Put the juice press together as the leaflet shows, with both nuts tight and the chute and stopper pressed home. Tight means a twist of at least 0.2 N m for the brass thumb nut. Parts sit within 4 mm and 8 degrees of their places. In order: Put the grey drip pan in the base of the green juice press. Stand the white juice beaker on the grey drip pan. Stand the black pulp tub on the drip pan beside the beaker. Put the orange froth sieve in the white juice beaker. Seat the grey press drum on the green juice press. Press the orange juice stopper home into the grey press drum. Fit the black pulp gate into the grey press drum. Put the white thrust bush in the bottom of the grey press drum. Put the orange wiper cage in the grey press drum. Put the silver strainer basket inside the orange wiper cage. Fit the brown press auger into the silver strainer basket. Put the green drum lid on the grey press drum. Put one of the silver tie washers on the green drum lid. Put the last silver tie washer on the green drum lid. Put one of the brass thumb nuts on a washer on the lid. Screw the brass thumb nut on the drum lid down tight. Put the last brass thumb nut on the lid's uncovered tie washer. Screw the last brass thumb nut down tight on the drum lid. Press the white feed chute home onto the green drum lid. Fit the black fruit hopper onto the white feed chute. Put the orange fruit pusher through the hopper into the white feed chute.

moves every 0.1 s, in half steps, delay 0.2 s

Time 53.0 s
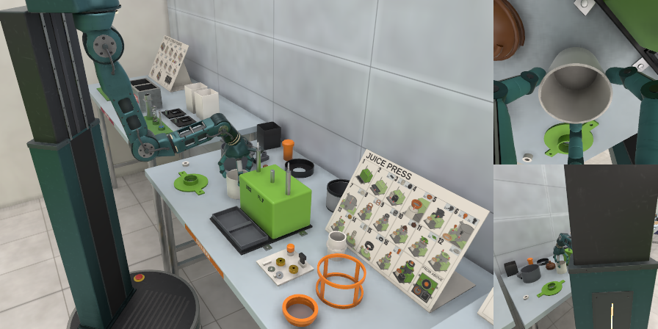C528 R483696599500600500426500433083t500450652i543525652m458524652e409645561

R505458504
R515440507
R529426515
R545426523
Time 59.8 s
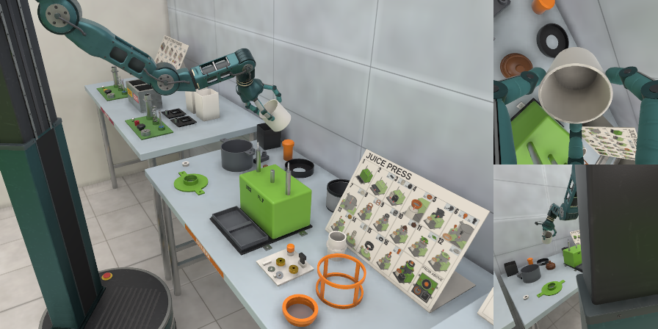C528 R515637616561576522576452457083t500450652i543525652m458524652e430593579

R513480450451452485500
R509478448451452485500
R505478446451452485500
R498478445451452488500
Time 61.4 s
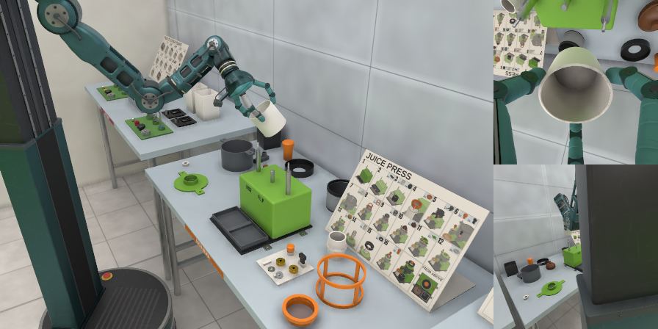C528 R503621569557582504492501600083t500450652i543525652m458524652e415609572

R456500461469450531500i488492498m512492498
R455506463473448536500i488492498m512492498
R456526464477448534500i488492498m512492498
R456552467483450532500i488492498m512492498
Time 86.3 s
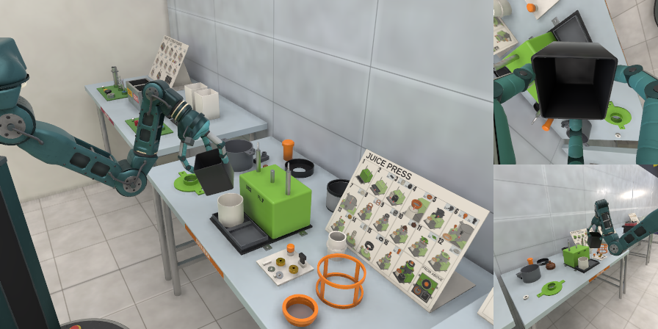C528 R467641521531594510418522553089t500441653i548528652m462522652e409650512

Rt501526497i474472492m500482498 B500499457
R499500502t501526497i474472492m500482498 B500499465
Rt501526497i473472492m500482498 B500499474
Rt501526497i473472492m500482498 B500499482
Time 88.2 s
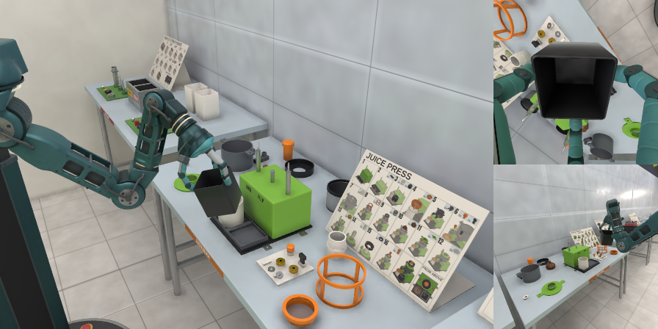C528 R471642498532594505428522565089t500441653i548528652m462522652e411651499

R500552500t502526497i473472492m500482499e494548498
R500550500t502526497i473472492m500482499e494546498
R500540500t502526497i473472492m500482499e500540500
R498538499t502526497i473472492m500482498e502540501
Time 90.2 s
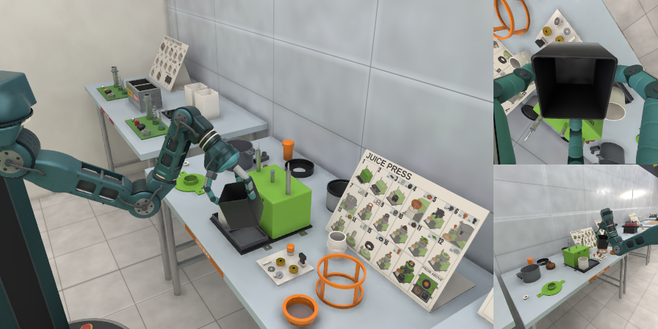C528 R492651501531595505427521565089t500441653i548528652m462522651e425651500

R566492509t502526497i473472492m500482499
R539500506t502526497i473472492m500482498
R517502504t502526497i473472492m500482498
Rt502526497i473472492m500482498
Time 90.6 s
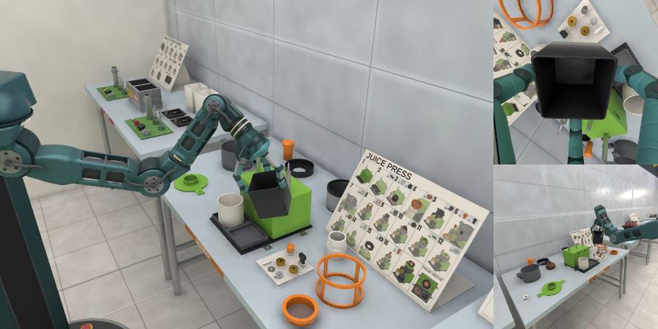C528 R509647504531595505427521565089t500441653i548528652m462522652e430639501

Rt502526497i473472492m500482499
Rt502526497i473472492m500482499
R500498500t501526497i473472492m500482499
R500494500t502526497i473472492m500482499
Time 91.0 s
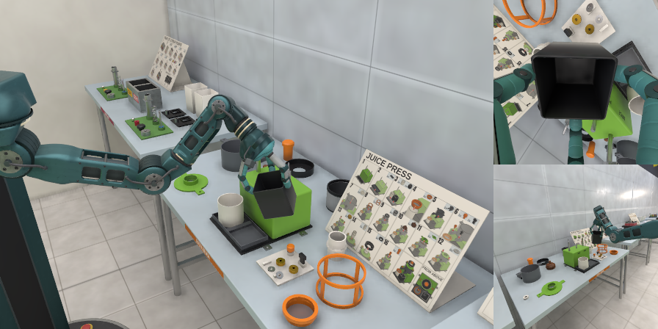C528 R510647504532595505427521565089t500441653i548528652m462522652e430639501

R498486499t502526497i473472492m500482498e500486500
R498476499t502526497i473472492m500482498e498478499
R498468499t502526497i473472492m500482498e500470500
R500464500t502526497i473472492m500482499e500464500
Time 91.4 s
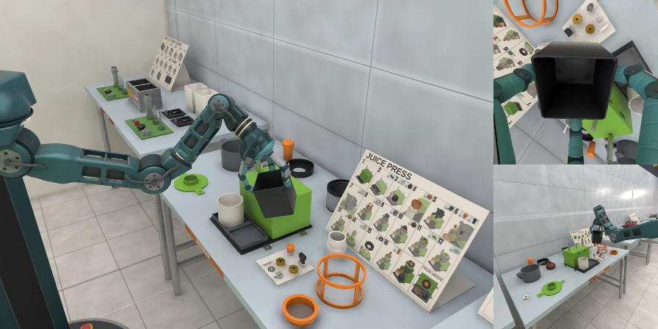C528 R510645504532594505428521565089t500441653i548528652m462522652e430637501

R500454500t502526497i473472492m500482499e502456501
R500450500t502526497i473472492m500482499e502452501
R498450499t502526497i473472492m500482498e502452501
R498450499t502526497i473472492m500482498e500452500
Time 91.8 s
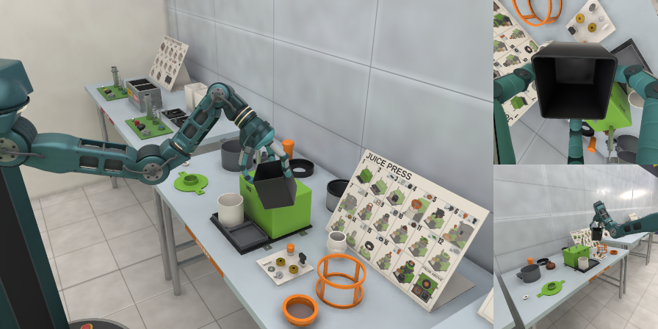C528 R510636504532594505428522565089t500441653i548528652m462522652e431628501

R500456500t502526497i473472492m500482498e500456500
R500454500t502526497i473472492m500482499e500456500
R500458500t502526497i473472492m500482499e500458500
R500458500t501526497i473472492m500482499e500458500
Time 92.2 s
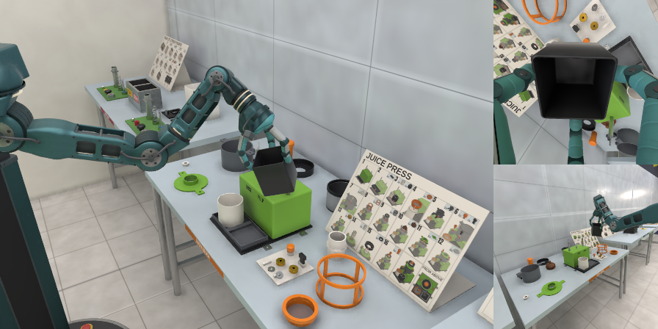C528 R510626504532594505428522565089t500441653i548528652m462522651e431618501

R500458500t502526497i473472492m500482499e500458500
R498458499t502526497i473472492m500482498e500458500
R498456499t502526497i473472492m500482498e500458500
R500454500t502526497i473472492m500482498e500456500
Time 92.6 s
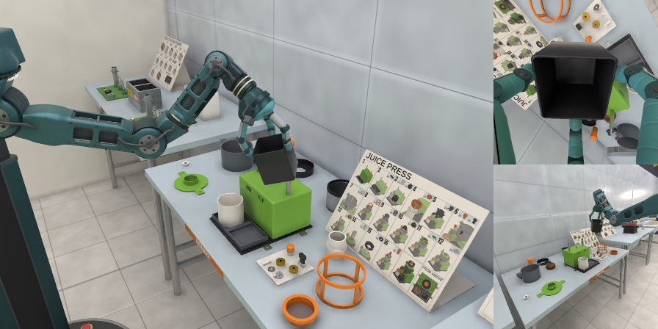C528 R510617504532594505428522565089t500441653i548528652m462522652e431608501

R500456500t502526497i473472492m500482499e500456500
R499458502t502526497i473472492m500482499e500458500
R499456502t501526497i473472492m500482499e500458500
R500458500t502526497i473472492m500482498e500458500
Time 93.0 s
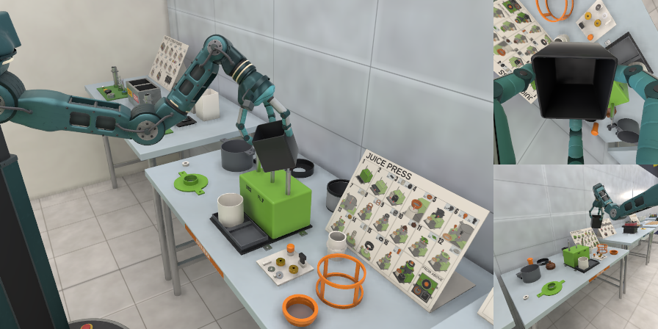C528 R510607504532595505428521565089t500441653i548528652m462522652e431599501

R498456499t502526497i473472492m500482498e500456500
R498456499t502526497i473472492m500482498e500456500
R498454499t502526497i473472492m500482499e500456500
R500454500t501526497i473472492m500482499e500456500
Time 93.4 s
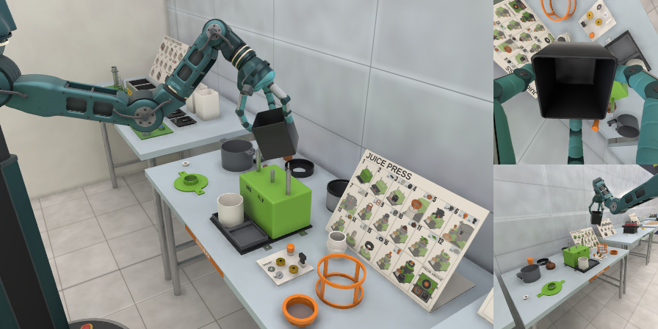C528 R510598504532594505428521565089t500441653i548528652m462522651e431589501

R500456500t501526497i473472492m500482499e500456500
R500456500t502526497i473472492m500482498e500456500
R500456500t502526497i473472492m500482498e500456500
R500456500t502526497i473472492m500482498e500458500
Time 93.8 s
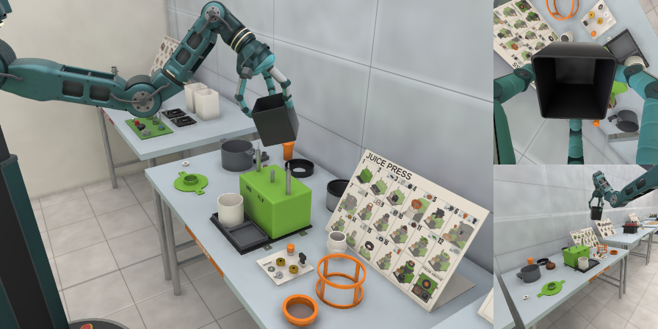C528 R510588504532595505428521565089t500441653i548528652m462522652e431580501

R498460499t502526497i473472492m500482499e500462500
R498468499t501526497i473472492m500482499e498466499
R500476500t501526497i473472492m500482499e498474499
R500486500t502526497i473472492m500482499e498484499
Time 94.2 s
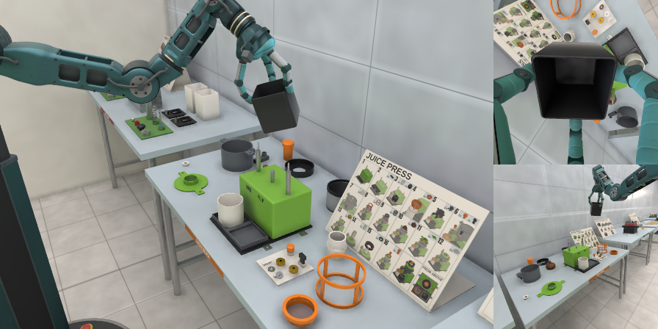C528 R510579504532594505428522565089t500441653i548528652m462522652e431571501

Rt502526497i473472492m500482498
Rt502526497i473472492m500482498
Rt502526497i473472492m500482498
Rt502526497i473472492m500482499
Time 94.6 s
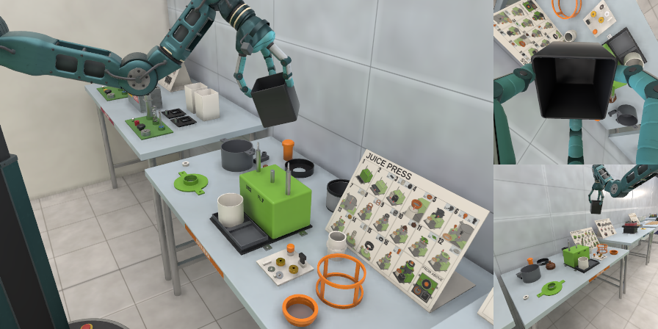C528 R510577504532595505428521565089t500441653i548528652m462522652e430570501

Rt501526497i473472492m500482499
Rt501526497i473472492m500482499 B499500499
Rt502526497i473472492m500482498 B496500491
Rt502526497i473472492m500482498 B489500476
R497496498t502526497i473472492m500482498 B482501460
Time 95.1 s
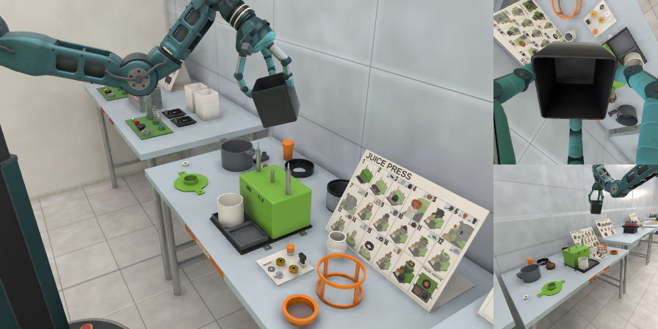C528 R510577504532595505428521566089t500441653i548528652m462522652e430569500

R493494496t502526497i473472492m500482499 B476501446
R491492495t501526497i473472492m500482499 B471502436
Rt501526497i473472492m500482499 B468502430
Rt501526497i473472492m500482499 B467502428
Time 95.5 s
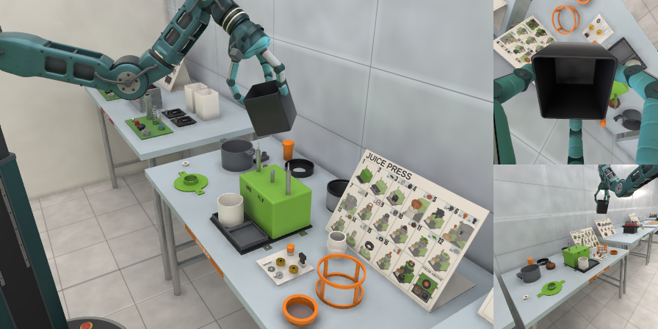C528 R503577484533595501436521574089t500441653i548528652m462522652e422569489

Rt502526497i473472492m500482498 B468502431
Rt502526497i473472492m500482498 B471502435
Rt502526497i473472492m500482498 B475502444
Rt502526497i473472492m500482499 B480501457
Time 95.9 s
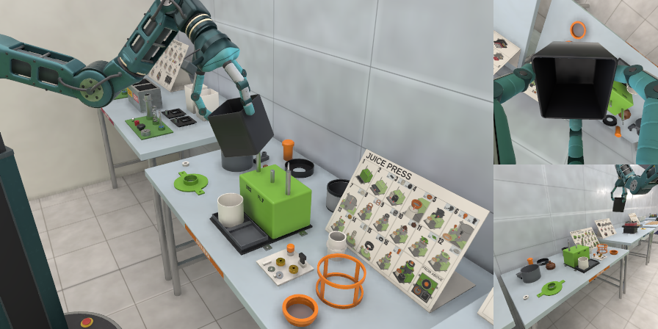C528 R486577455532594494453521586089t500441653i548528652m462522652e408569477

Rt501526497i473472492m500482499 B487501473
R504502503t501526497i473472492m500482499 B495501488
R506502503t502526497i473472492m500482498 B504501499
Rt502526497i473472492m500482498 B516501502
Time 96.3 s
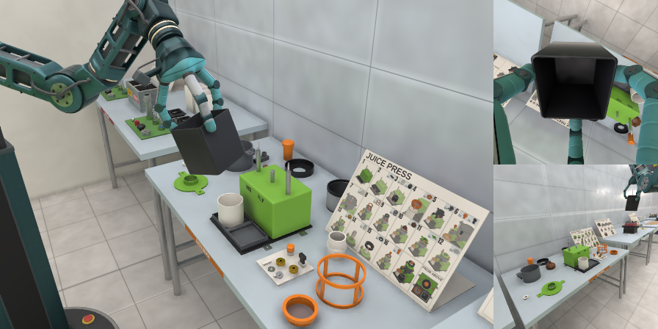C528 R473577440532594490464522591089t500441653i548528652m462522652e401570472

Rt502526497i473472492m500482498 B528501501
Rt502526497i473472492m500482499 B538501499
Rt501526497i473472492m500482499 B547500498
Rt501526497i473472492m500482499 B555500498
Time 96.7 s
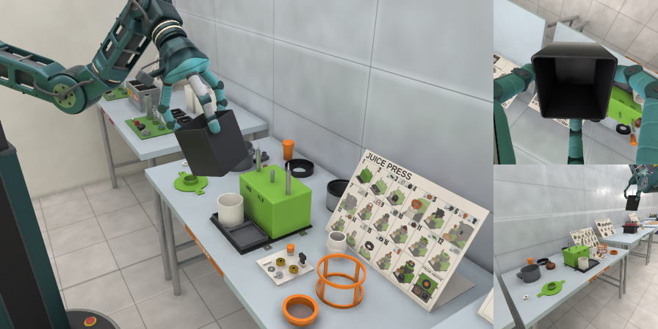C528 R480576437532594490463522590089t500441653i548528652m462522651e409569466

Rt501526497i473472492m500482498 B561500499
Rt502526497i473472492m500482498 B565500500
R502500500t502526497i473472492m500482498 B566500500
Rt501526497i473472492m500482499 B564500500
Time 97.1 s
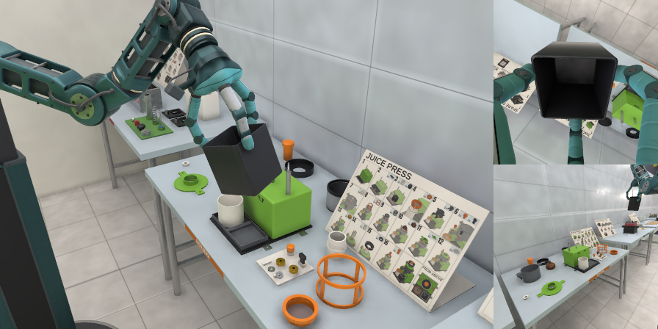C528 R497577418531594490463522591089t500441653i548528652m462522652e427569447

Rt501526497i473472492m500482499 B561500500
Rt501526497i473472492m500482499 B555500500
Rt501526497i473472492m500482498 B547500500
Rt502526497i473472492m500482498 B538500500
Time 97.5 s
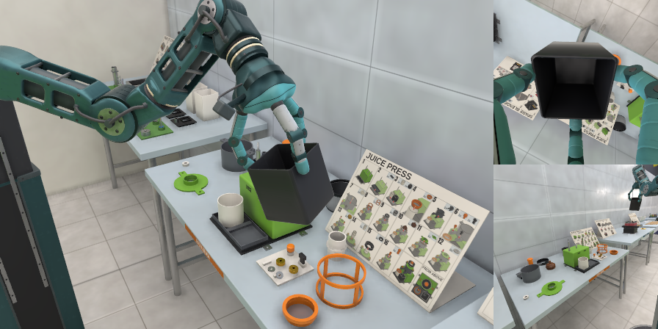C528 R517577397531595490463521591089t500441653i548528652m462522652e445569428

Rt502526497i473472492m500482498 B528500500
Rt501526497i473472492m500482499 B516500500
Rt501526497i473472492m500482499 B506500502
Rt501526497i473472492m500482499 B503500510
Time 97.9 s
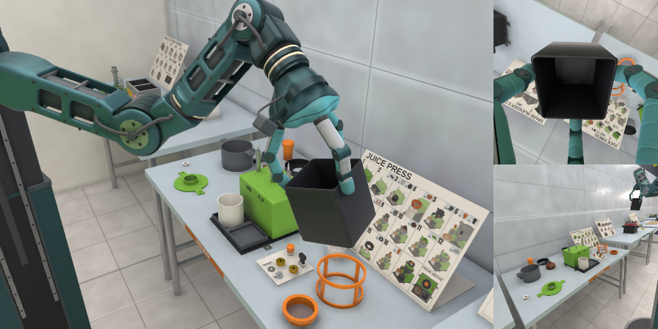C528 R528578386531595490463521591089t500441653i548528652m462522651e454569418

Rt501526497i473472492m500482498 B506501523
R501498504t502526497i473472492m500482498 B512501535
R508504501t502526497i473472492m500482498 B516501545
Rt501526497i473472492m500482499 B519501553
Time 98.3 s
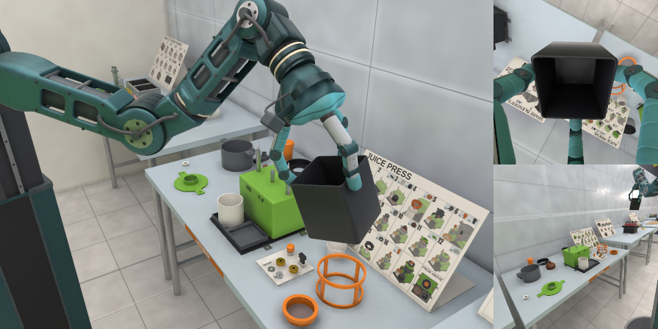C528 R530576393532594492459522589089t500441653i548528652m462522652e458569422

Rt501526497i473472492m500482499 B522502562
Rt501526497i473472492m500482499 B525502569
R498496506t501526497i473472492m500482498 B526502572
R499498504t502526497i473472492m500482498 B527502574
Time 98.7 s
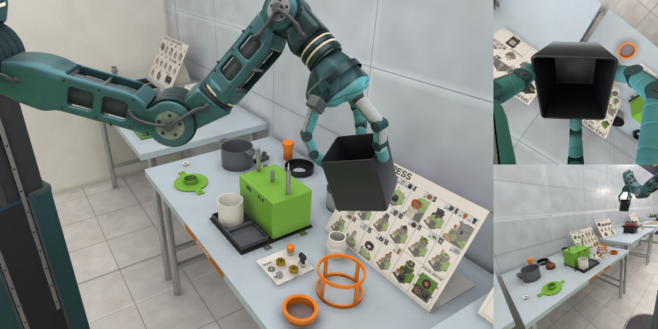C528 R546577418533595497444521580089t500441653i548528652m462522652e468569435

Rt502526497i473472492m500482498 B527502575
Rt501526497i473472492m500482499 B527502574
Rt501526497i473472492m500482499 B525502570
Rt501526497i473472492m500482499 B523502565
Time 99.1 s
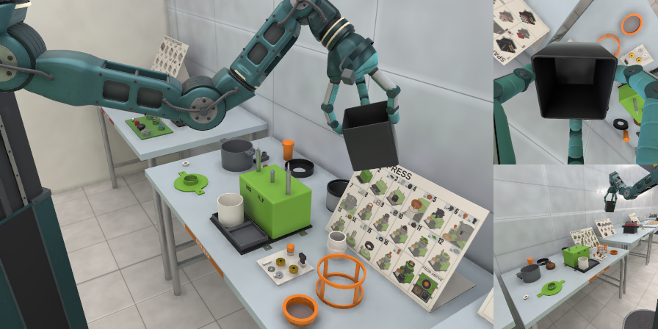C528 R557577453532594505428521566089t500441653i548528652m462522651e478569452

Rt501526497i473472492m500482499 B521502558
Rt502526497i473472492m500482498 B518501549
R499498499t502526497i473472492m500482498 B513501538
R500498494t502526497i473472492m500482498 B509501528
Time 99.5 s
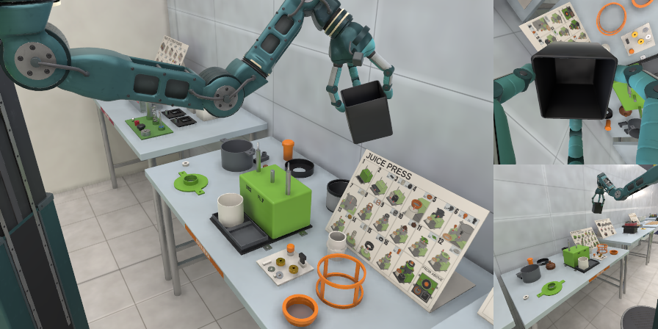C528 R560577485531595511417522551089t500441653i548528652m462522652e483569467

Rt501526497i473472492m500482499 B505501517
R497496494t501526497i473472492m500482499
Rt501526497i473472492m500482499
Rt501526497i473472492m500482498
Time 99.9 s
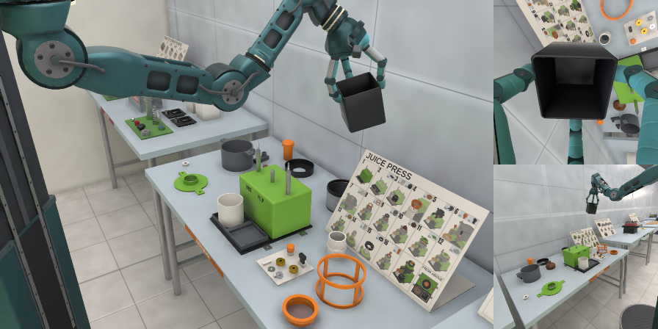C528 R561577495530595513413521545089t500441653i548528652m462522652e484569471

Rt502526497i473472492m500482498
Rt502526497i473472492m500482498
Rt501526497i473472492m500482499
Rt501526497i473472492m500482499
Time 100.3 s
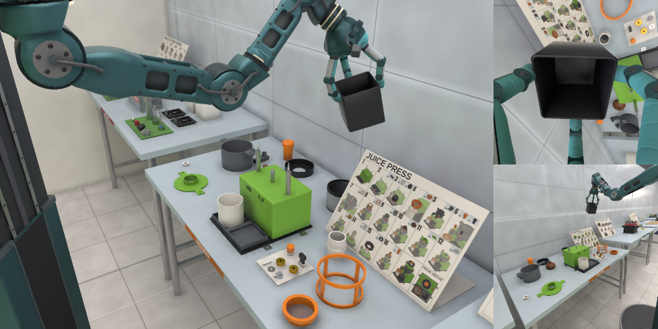C528 R560577495530594513413522545089t500441653i548528652m462522651e484569471

Rt501526497i473472492m500482499
Rt501526497i473472492m500482499
Rt502526497i473472492m500482498
R500496500501502499500t502526497i473472492m500482498 B500500500
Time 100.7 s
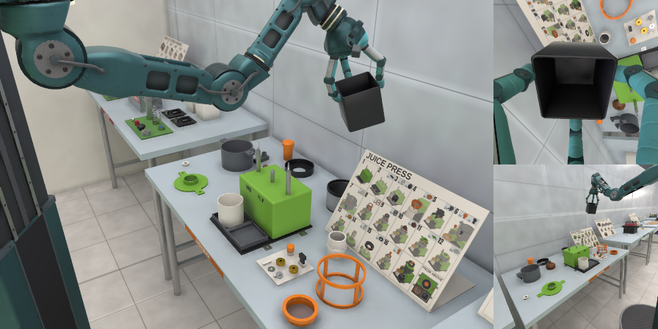C528 R560577495530594513413522545089t500441653i548528652m462522652e484569471

R501492504503506497500t502525497i473472492m500482498
R502492511509514492500t501526497i473472492m500482499
R505496523519526485500t501526497i473472492m500482499
R506504533529538482500t501526497i473472492m500482499
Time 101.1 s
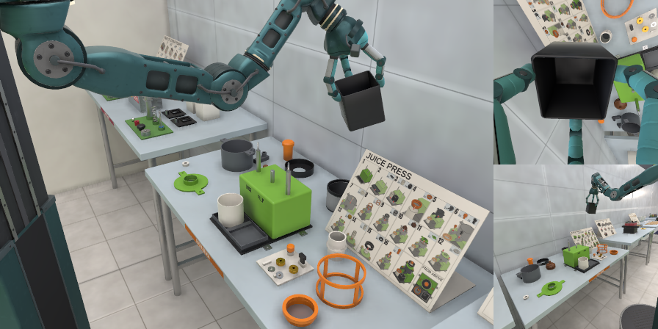C528 R560576496532594514415522548089t500441653i548528652m462522651e483569472

R507512540538544479500t501526497i473472492m500482498
R507518543543546479500t502525497i473472492m500482498
R507522543548546481500t502525497i473472492m500482498
R505522541552544485500t501526497i473472492m500482499
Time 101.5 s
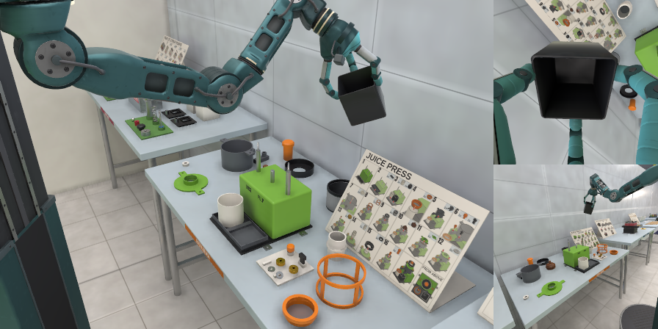C528 R562577504550583523436518575089t500441653i548528652m462522652e479575476

R502520541556540490500t501526497i473472492m500482499
R499520544555538495500t501526497i473472492m500482499
R498520545555538504500t501526497i473472492m500482498
R496522547556538514500t502525497i473472492m500482498
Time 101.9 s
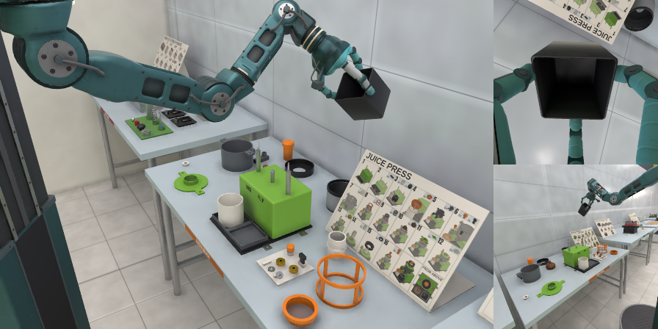C528 R564582513567566534464489593089t500441653i548528652m462522652e475579478

R494520546554540524500t502525497i473472492m500482498
R488518543550538531500t501526497i473472492m500482498
R484518542548538532500t501526497i473472492m500482499
R480520537548538535500t501526497i473472492m500482499
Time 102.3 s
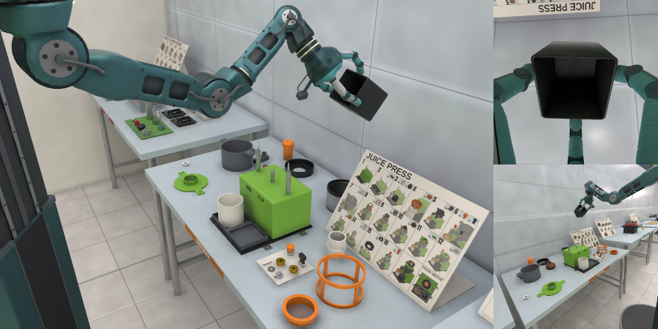C528 R563587524570560539496449586089t500441653i548528652m462522652e476573481

R474520534548538535500t501526497i473472492m500482499
R470520533546540536500t501526497i473472492m500482498
R467520530546540536500t502525497i473472492m500482498
R462520524545540535500t502525497i473472492m500482498
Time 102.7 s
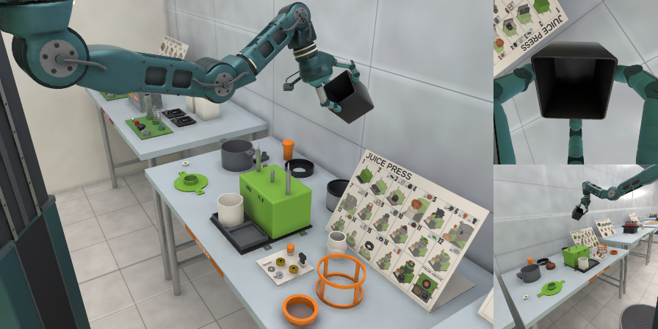C528 R558592532566563541534427559089t500441653i548528652m462522652e477568482

R457520521544540536500t501526497i473472492m500482498
R454520518544542536500t501526497i473472492m500482499
R450520513544542536500t501526497i473472492m500482499
R444522507542542537500t501526497i473472492m500482499
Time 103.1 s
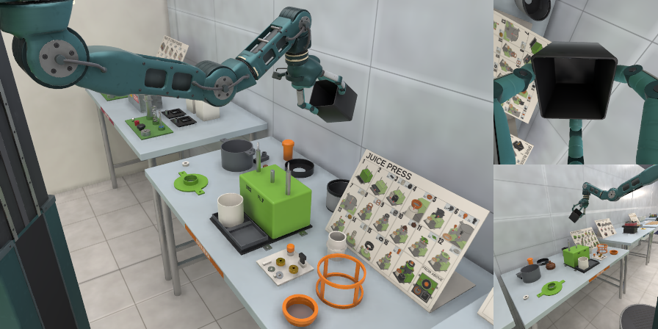C528 R549596538561567543566427518089t500441653i548528652m462522651e476573480

R442522504541542539500t501526497i473472492m500482498
R439522501541544539500t502526497i473472492m500482498
R436522496538544539500t502526497i473472492m500482498
R434520493534544540500t501526497i473472492m500482499
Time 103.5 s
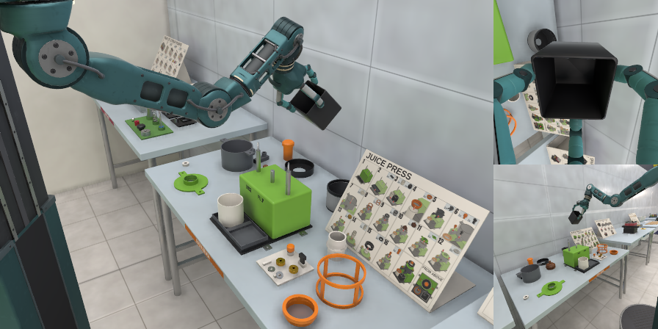C528 R536601540556570544583450473089t500441653i548528652m462522652e471587475

R434520490526546544500t501526497i473472492m500482499
R437520487519546548500t501526497i473472492m500482499
R438518486508546550500t501526497i473472492m500482499
R441516483500544551500t501526497i473472492m500482499
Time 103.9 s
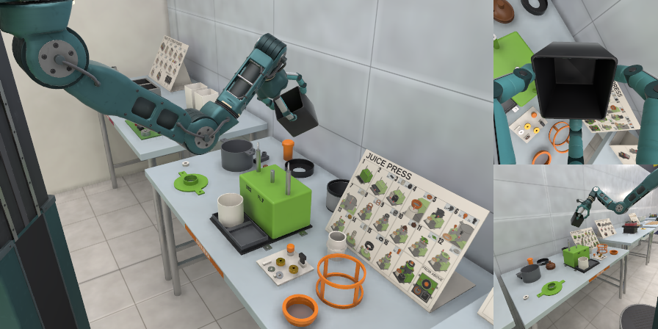C528 R522606538548577542577486438089t500441653i548528652m462522652e464598470

R443516482493546549500t502526497i473472492m500482498
R444518480489548548500t502526497i473472492m500482498
R444518480485548543500t502526497i473472492m500482498
R449530479483546537500t501526497i473472492m500482499
